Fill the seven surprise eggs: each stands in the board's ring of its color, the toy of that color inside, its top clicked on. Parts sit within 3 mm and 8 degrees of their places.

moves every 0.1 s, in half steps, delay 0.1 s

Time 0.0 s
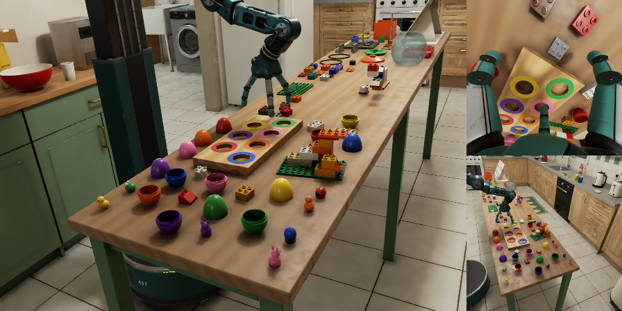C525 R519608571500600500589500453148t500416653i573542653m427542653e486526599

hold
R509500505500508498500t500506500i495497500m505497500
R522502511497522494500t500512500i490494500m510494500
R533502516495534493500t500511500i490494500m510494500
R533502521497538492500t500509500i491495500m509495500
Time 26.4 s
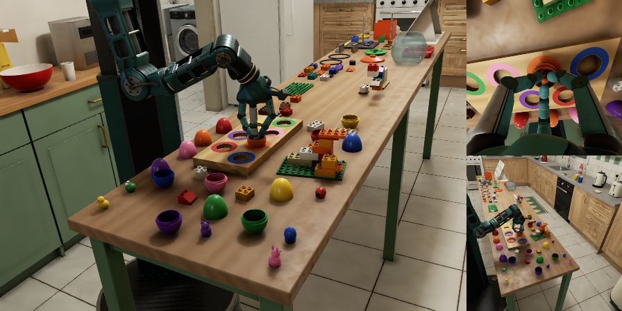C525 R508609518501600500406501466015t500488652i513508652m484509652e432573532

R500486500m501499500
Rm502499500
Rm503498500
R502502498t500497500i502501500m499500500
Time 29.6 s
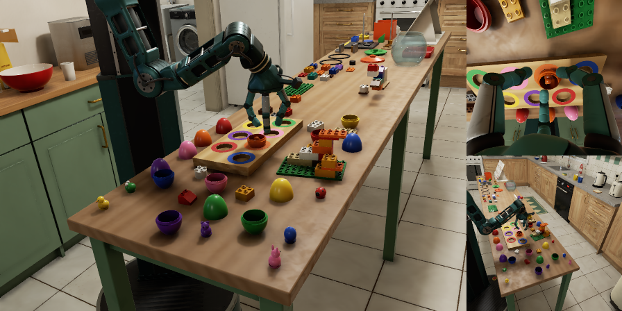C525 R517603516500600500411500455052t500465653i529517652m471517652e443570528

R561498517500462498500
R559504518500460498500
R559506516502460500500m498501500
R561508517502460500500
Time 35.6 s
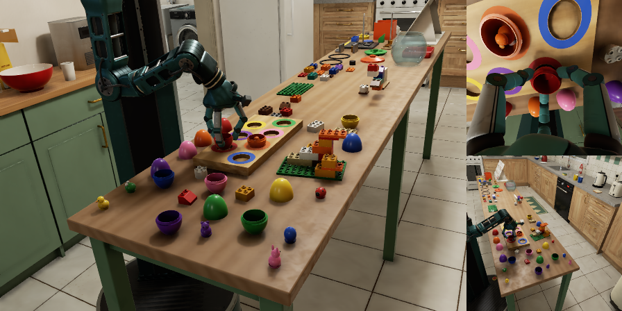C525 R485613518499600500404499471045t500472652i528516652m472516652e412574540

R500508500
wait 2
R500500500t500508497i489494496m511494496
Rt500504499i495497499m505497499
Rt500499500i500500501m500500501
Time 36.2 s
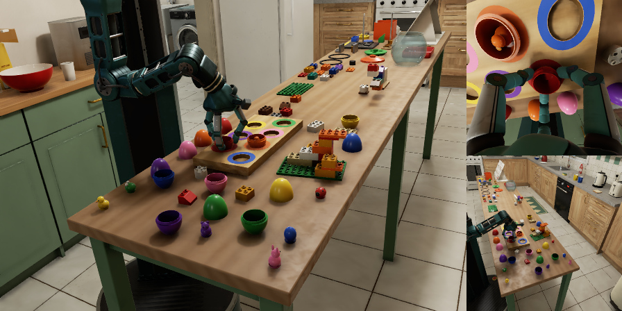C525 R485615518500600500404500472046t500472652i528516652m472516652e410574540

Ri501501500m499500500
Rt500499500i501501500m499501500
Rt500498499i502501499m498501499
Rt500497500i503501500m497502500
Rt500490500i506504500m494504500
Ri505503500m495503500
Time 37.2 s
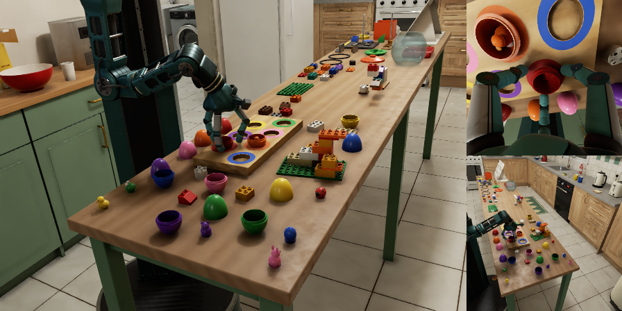C525 R485615518500600500404500472064t500460652i535520652m465520652e410574540

R510462488500504500500t500505500i496498500m504498500
R529458465500510500500
R546466443500518502500t500504500i496498500m504498500
R562478422500524502500t500503500i497498500m504498500
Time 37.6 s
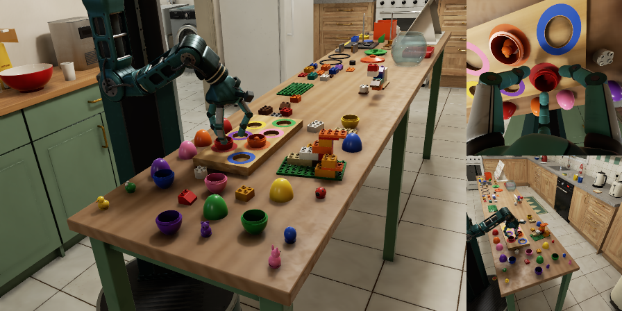C525 R491607512500600500402500479055t500465652i531518652m469518652e419574536

R572488413500526500500t500503499i496498499m504498499
R574496411500526500500t500501500i499499500m501499500
R574498409498524498500t500502500i497499500m502499500
R572500409498524498500t500505499i494496498m506496498
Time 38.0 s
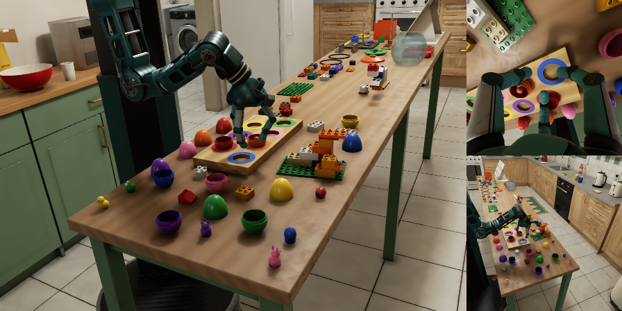C525 R506606493499600501400499497049t500468652i528516652m471516652e436571525

R574500411498522498500t500501500i499499500m501499500
R574500409498522500500t500498501i502501501m499501501
R576502408498520500500
R574508411498518498500
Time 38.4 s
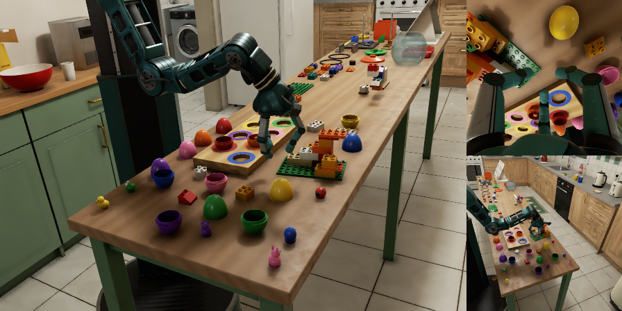C525 R521606475499600501401499513047t500468652i527516652m473516652e452564513

R570512413500516498500
R563512420500514498500
R557512431498512498500
R543512449498508498500
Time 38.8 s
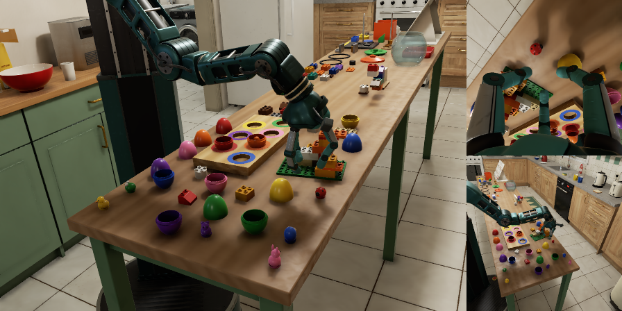C525 R535609458499600501403499523048t500467653i528516653m472516653e465551501

R531508463498504498500
R516504482498502498500
hold
hold
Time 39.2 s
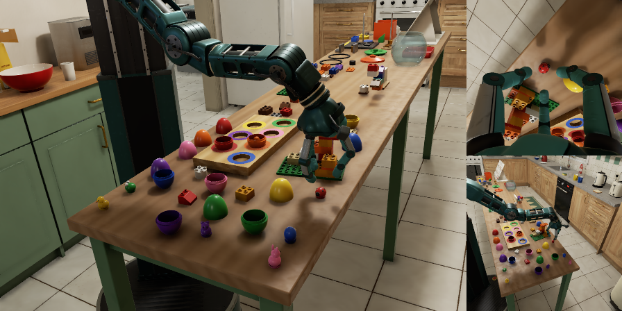C525 R539610453499600500403499525048t500467653i528516653m472516653e470544497

R500500500
hold
hold
hold
R500498500
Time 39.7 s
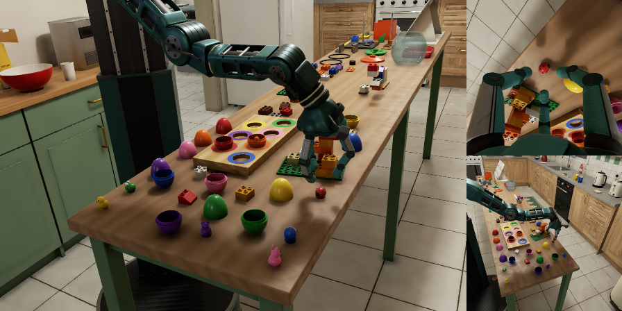C525 R539610453500600500403500525048t500467653i528516653m472516653e470544497

Re498516502
Re498530502
Re498538502
R500498500e500536500
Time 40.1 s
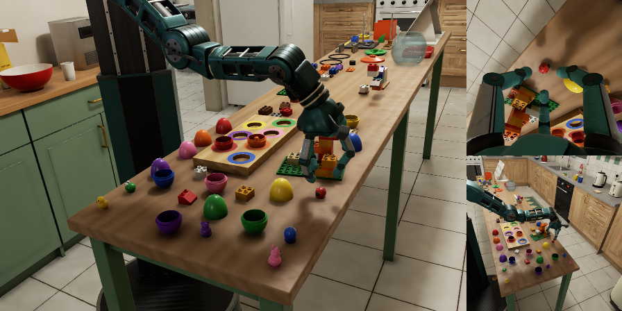C525 R539610453500600500403500525048t500467653i528516653m472516653e469549498

Re500538500
Re502536500
R500500500e502532498
Re502524498
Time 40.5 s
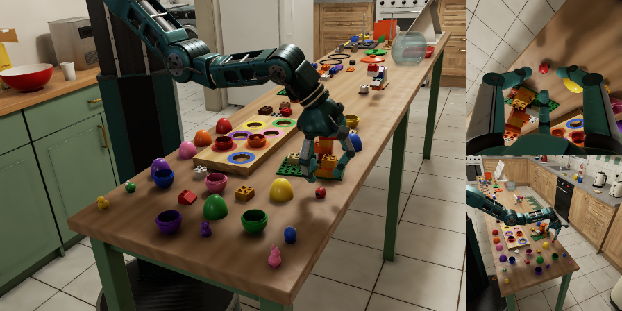C525 R539610453500600500403500525048t500467653i528516653m472516653e469557498

hold
R500500500e502508500
hold
hold
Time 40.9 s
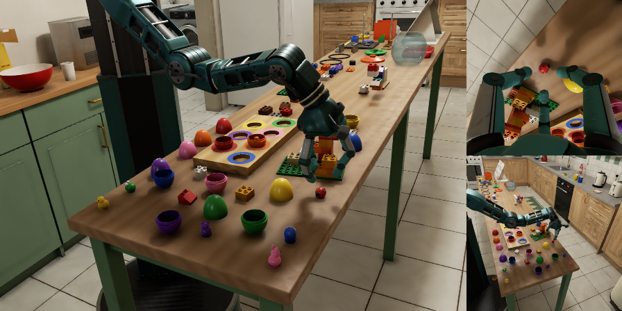C525 R539610453500600500403500525048t500467653i528516653m472516653e470559497

hold
hold
R500520502500484500500t500504500i496498500m504498500
R500540502500468500500t500506500i495497500m505497500
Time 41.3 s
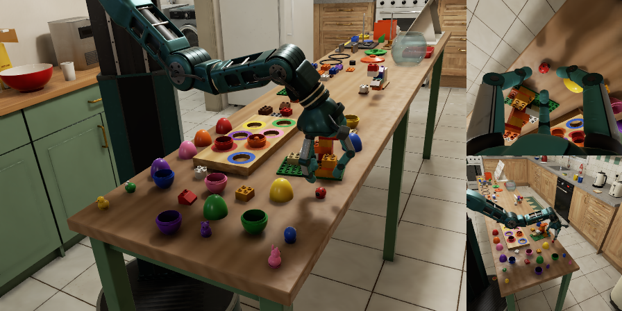C525 R539610453500600500403500525048t500468653i528516653m472516653e470559497

R498548500500460500500
R500542500500458498500t500506500i495497500m505497500
R500532500500458498500t500505500i495497500m505497500
R500520500500460500500t500505500i495497500
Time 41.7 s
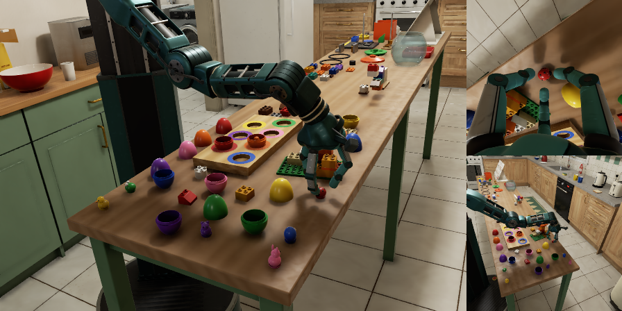C525 R539619453500600500400500496035t500475653i522513653m478513653e470556494

R500508500500460500500t500506500i495497500m505497500
R500502500502462500500t500505500i495497500m505497500
R500500500502474500500t500506500i495497500m505497500
Rt500506500i495497500m505497500
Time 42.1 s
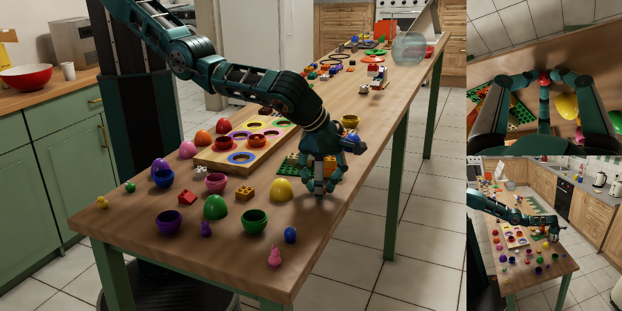C525 R539621453500600500405500469022t500481653i517510653m483510653e474548489

Rt500502499i497498498m503498498
R498500500t500503498i495497497m505497497
hold
hold
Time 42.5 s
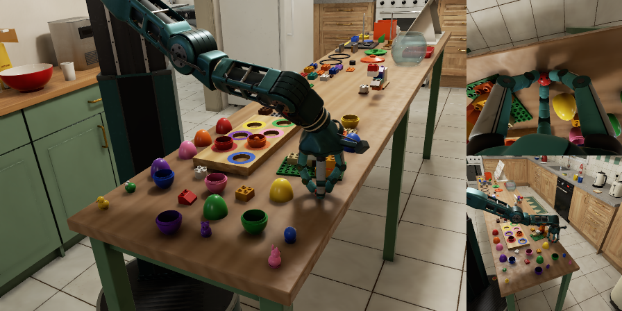C525 R539621454500600501406500467020t500482653i516509653m484509653e473548489

hold
R500496500e500496502
R500482500e500484502
R500464500e498472502
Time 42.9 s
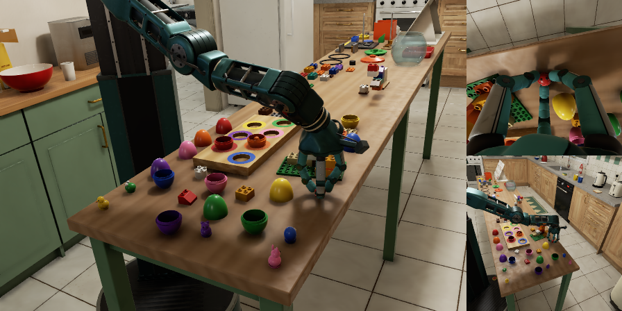C525 R539620453500600501406500467020t500482653i516509653m484509653e473548489

R500452500e496468503
R498454500e496468503
R498460500e498464502
R500464500e500462500
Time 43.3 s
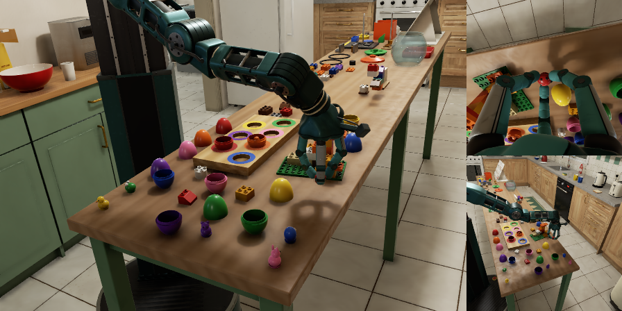C525 R539610453500600500406500467020t500482653i516509653m484509653e473540490

R500472500e502458500
R500486500e502466500
Re502482500
hold
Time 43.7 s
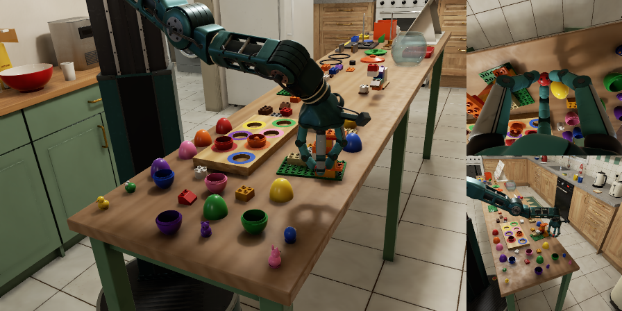C525 R539607454500600500406500467020t500482653i516509653m484509653e473533489

hold
hold
R490494514
R476488530498500500500
R459484548498502500500
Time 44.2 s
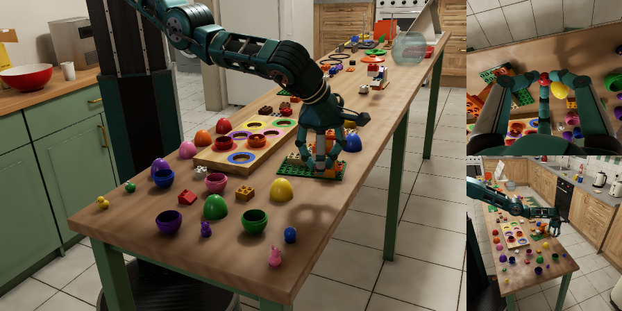C525 R538606454500600500406500467020t500482653i516509653m484509653e472536490

R450478560500504500500
R440476571500506500500
R433478580500506500500
R428486587500508502500
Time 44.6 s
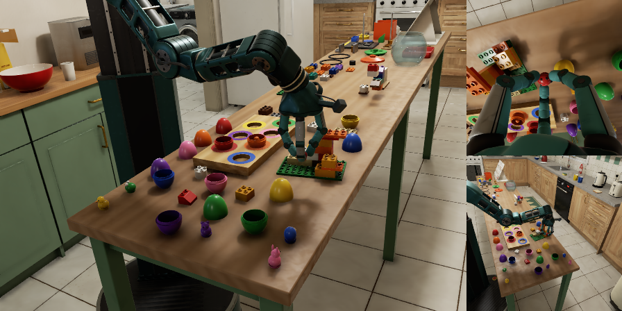C525 R529602466501600499405500470020t500482653i516509653m484509653e461554502

R428492587502508502500
R428496587502508502500
R428498587502506502500
R428502587500506502500
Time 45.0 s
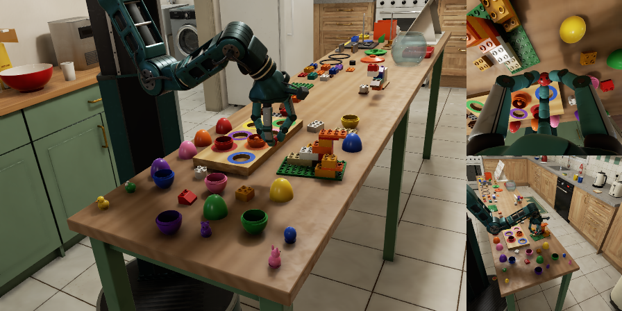C525 R514600483501600499403501475020t500482653i516509653m484509653e447567516

R428502587
R428502587
R429500585
R435500578502496500500
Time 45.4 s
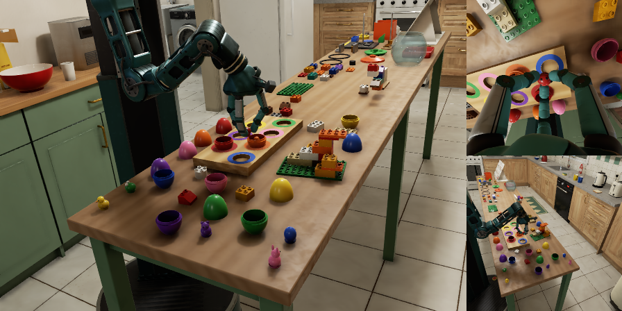C525 R497600504500600499403500477020t500482653i516509653m484509653e427574531

R443500567502494500500
R457502551502492502500
R469502537500494502500
R485500520500496502500
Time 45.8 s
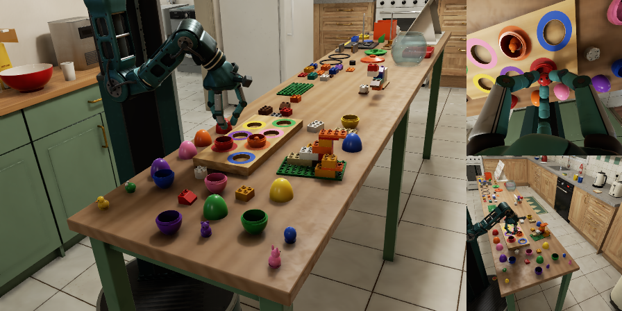C525 R487600515501600499403501474020t500482653i516509653m484509653e418574537

R495500509
hold
hold
R502518500
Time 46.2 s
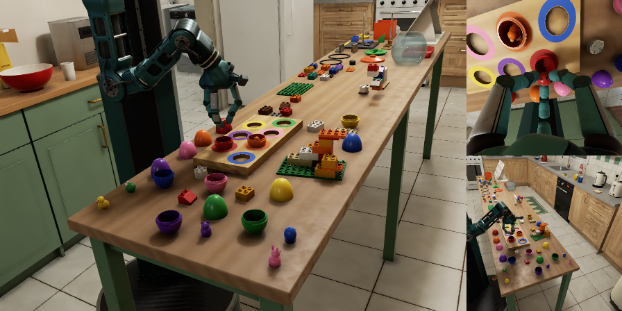C525 R484600518500600499404500472020t500482653i516509653m484509653e415574538

R502538500502500500500
R502546500
R500542500
R500532500
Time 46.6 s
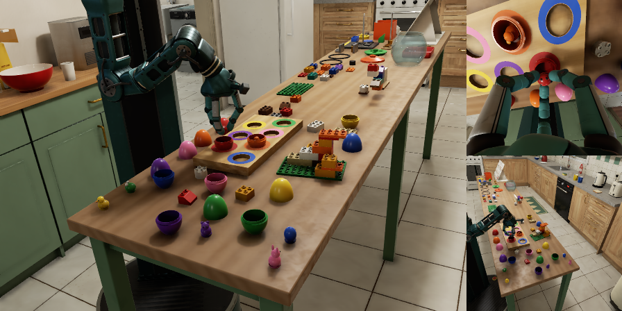C525 R485607518500600500404500472020t500482653i516509653m484509653e412574540

R500520500
hold
R500502500
hold
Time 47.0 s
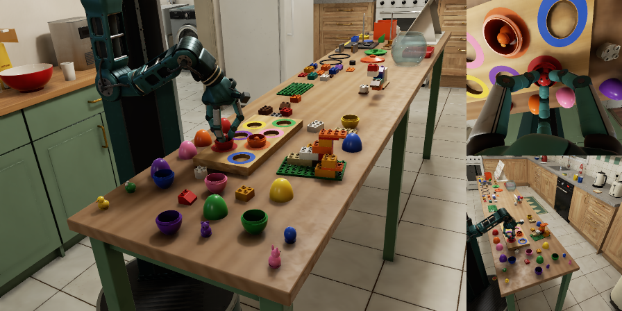C525 R485610518500600500404500472020t500482653i516509653m484509653e412574540

hold
Rt500502499i498499499m502498499
Rt500501500i499500500m501500500
Rt500499500i501500500m499500500
Rt500498500i502501500m498501500
Rt500497500i502501500m498501500
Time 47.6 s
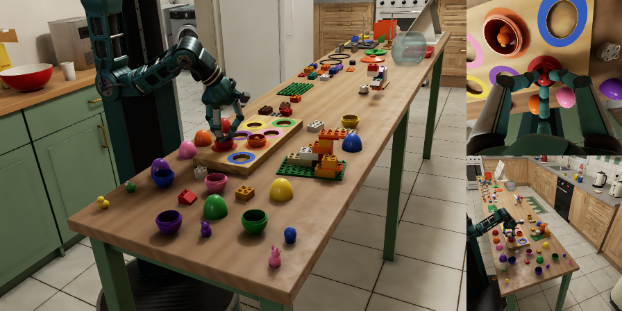C525 R485610518500600500404500472021t500482653i516510653m483510653e412574540

Rt500496500i503502500m497502500
Rt500496500i503502500
Rt500496500m497502500
R500492500t500496501i503502500
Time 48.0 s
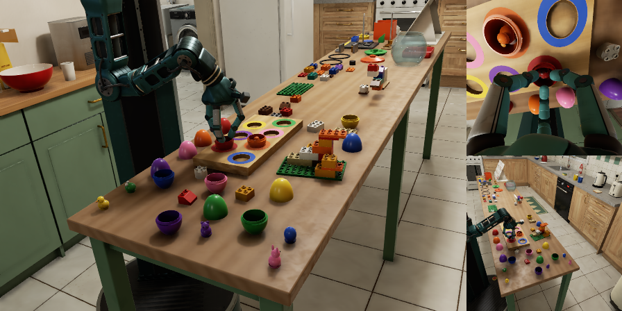C525 R485610518500600500404500472025t500480652i518510652m482511652e412574540

R500472500t500496502i503502501
R500468500t500498501i501501500m499500500
R502480498t500501500i499500500m501500500
hold
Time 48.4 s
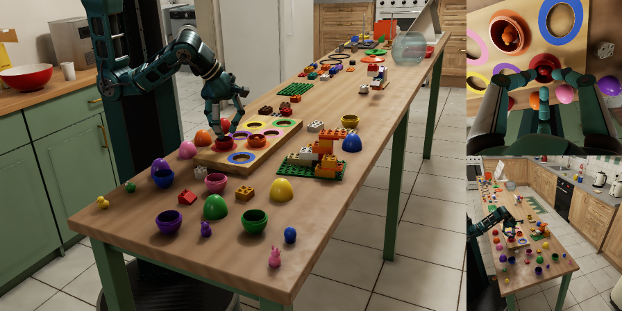C525 R485606518500600500404500472031t500476653i521512653m480512652e413574539

R500500500m501499500
hold
hold
R499492518500494500500t500497500i502501500m498501500
R498486539500486500500t500492500i507504500m493504500
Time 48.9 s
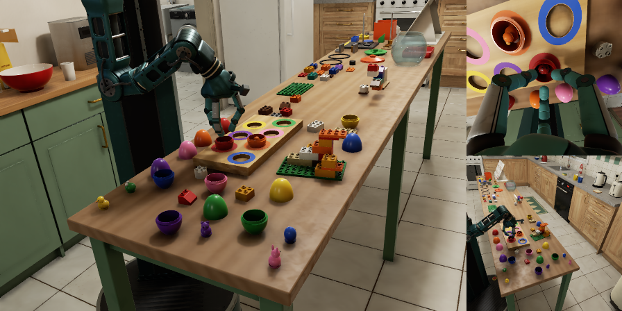C525 R485606518500600500404500472029t500478653i520511652m481511652e413574539

R497482561500480500500t500487500i511507500m488507500
R497484579500476500500t500484500i515508500m485509500
R496492596500472500500t500483500i516509500m484509500
R495502604500470500500
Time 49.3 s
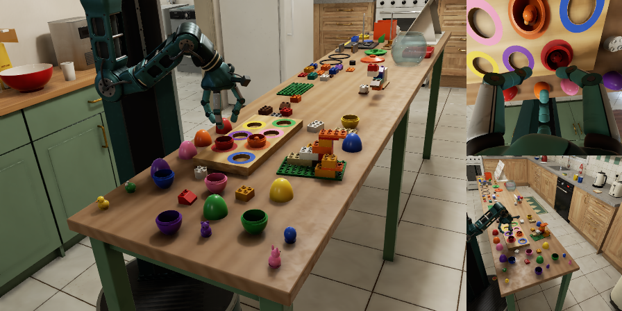C525 R484602530500600500408500460052t500465653i529517652m470517653e411574539

R495512608500470500500
R497520606502472500500
R497522593502474500500
R497522579502478500500
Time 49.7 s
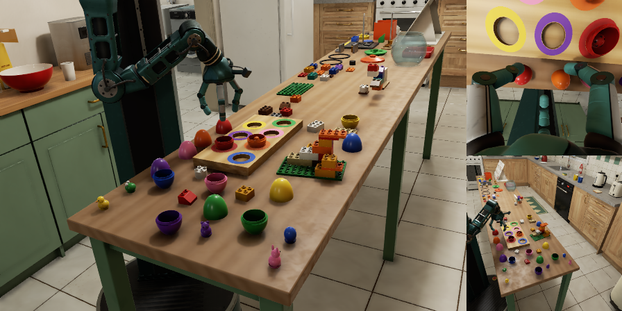C525 R483605554500600499420499440077t500454653i540523652m460523652e410574535

R499518561502482500500
R498512543502486500500
R499506522
hold
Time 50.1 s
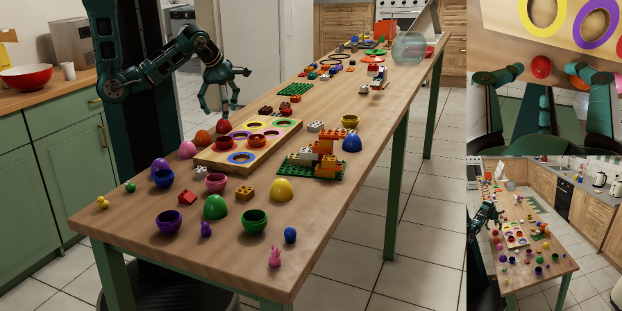C525 R483608565500600499428500430077t500453653i541523652m460523652e411574535

hold
hold
R500522500t500506500i496498500m504498500
R500546500
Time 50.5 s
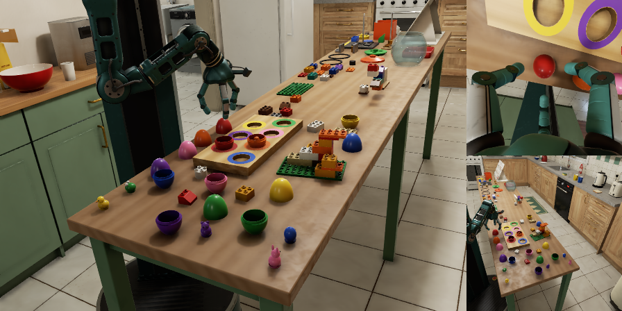C525 R483608566500600500428500430077t500453653i541523652m460523652e411574535

R500554498i496498500m504498500
R500548498t500506500i496498500m504497500
R500536500t500506500i496498500m504497500
R500526500t500506500i496498500m504497500
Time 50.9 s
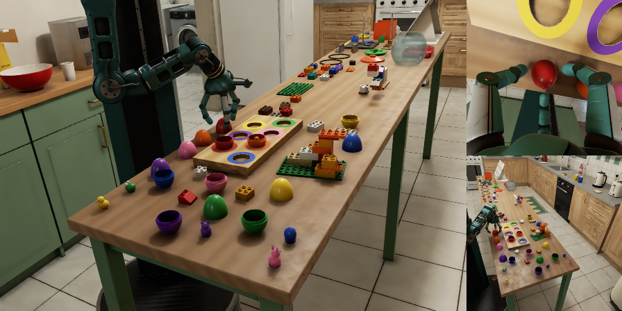C525 R483619566500600500428500430065t500461653i536521652m464521653e408574534

Rt500506500i496498500m504497500
R500504500t500506500i496498500m504497500
Rt500506500i496498500m504497500
Rt500506500i496498500m504497500
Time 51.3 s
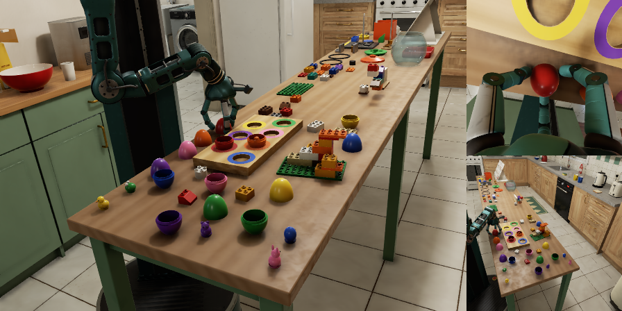C525 R483621566500600500428500430052t500469653i532518652m469518653e408574534

Rt500506500i496498500m504497500
Rt500502500i499499500m501499500
Rt500509496i489494496m511494496
R500498498t500516492i479488491m521488490
R501484494500502500500t500522490i473485487m527484486
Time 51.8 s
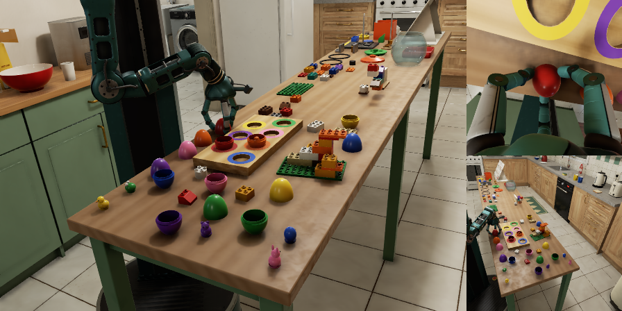C525 R483621566500600500428500430045t500474652i529517652m472516652e408574534

R500464488500504500500t500520491m526485487
R502448471500510500500
R501440453500514500500m525486488
R501434437500518500500
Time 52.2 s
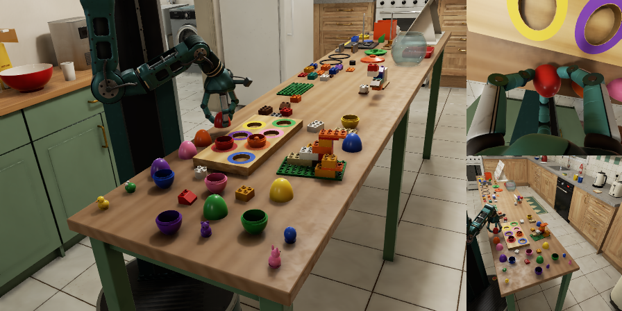C525 R483613561500600500425500434043t500475652i528516652m473515652e408574534

R501434425500520502500
R504440413500524502500
R505452406500526500500
R504466400498528500500
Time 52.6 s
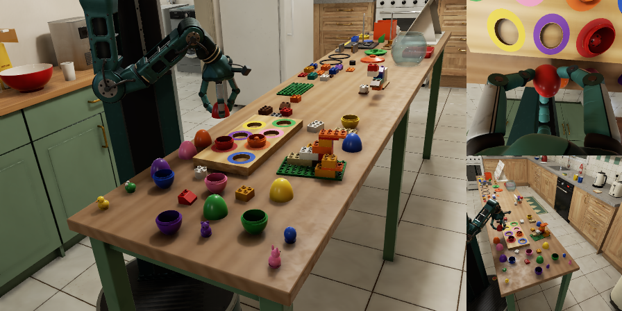C525 R483600545500600501415501447043t500475652i528516652m473515652e410574537

R502478401498528502500
R503488409498526500500
R503496421498524500500
R502502441498518500500
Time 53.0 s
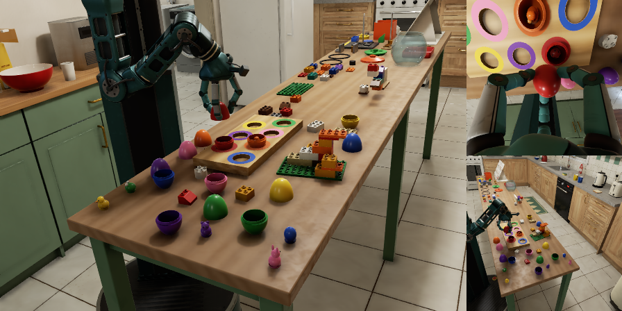C525 R484596526501600501407501464043t500475652i528516652m473515652e415574538

R502502459498514500500
R501500478
hold
hold
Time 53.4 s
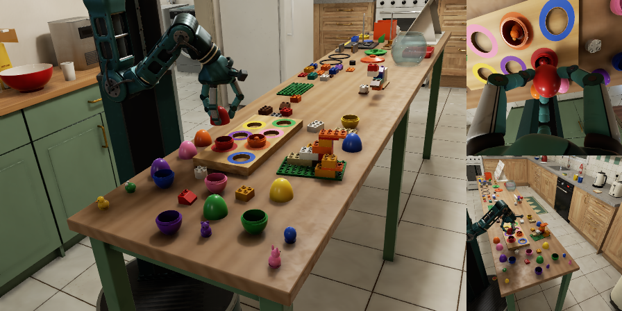C525 R484596518500600500404500472043t500475652i528516652m473515652e417574537

hold
R505522505497500494500i474486488m525487489
R505542509496500488500i474486488m525487489
R497552508495500482500i474486488m525487489
R493546505495500480500i474486488m525487488
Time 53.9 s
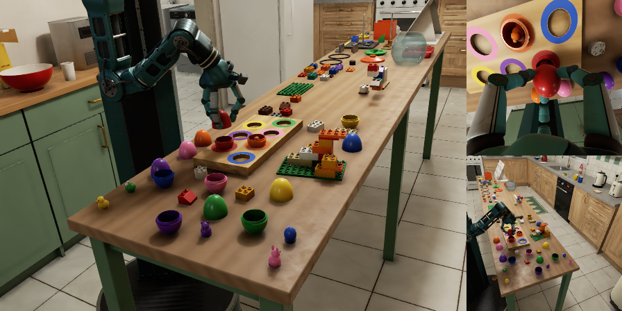C525 R485601519504600499404503472043t500475652i528516652m473515652e413574539

R492536501496500486500i474486488m525487488
R498522500i474486488m526487488
R506512499m526487488
R512506496501500504500m526487488
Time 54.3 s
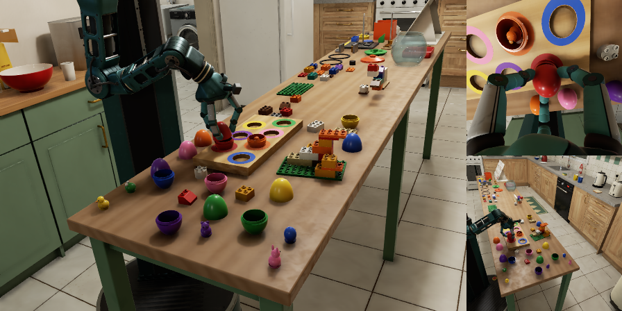C525 R484608520513599496405512471044t500474652i529516652m473516652e403573544

R512506496504500516500m526487488
R506508499508500525500i474486487m526487487
R504510499505500520500i474486488m526487488
R500514500i474486488m526487488
